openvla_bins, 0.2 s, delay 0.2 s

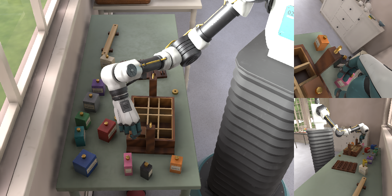R -54 122 1181, 1 74 67, 43 60 -67, 22, tips 15 28 124, 24 65 126, 6 65 125, -10 40 66, -21 38 59. Base. Camera 1030, 0 -71 -70

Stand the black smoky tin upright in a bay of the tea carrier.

146 148 108 128 127 125 58 128 128 128 128 128 128 128 128 128 128 128 128 128 128 128 128 128 128
